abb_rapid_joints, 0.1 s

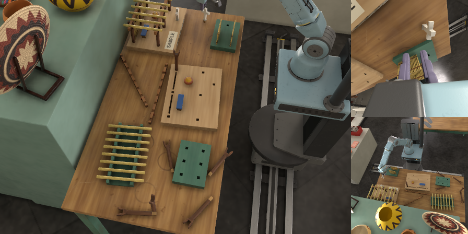R joints 16 40 -6 89 -18 56 -16, 593 -217 158, 0 -13 -99, -29 -95 12, 21. Torso joints 507. Base. Camera 457 1132 1294, 11 -52 -85, -98 -19 0
MoveAbsJ [16.0,40.3,-6.3,89.1,-18.4,56.0,-16.1], vmax, fine, tool0;
g_MoveTo 20.9;
Set_torso [507.4];
Set_base [0.0,0.0,0.0];

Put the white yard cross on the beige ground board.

MoveAbsJ [22.2,43.6,-5.6,85.0,-13.1,59.1,-15.7], vmax, fine, tool0;
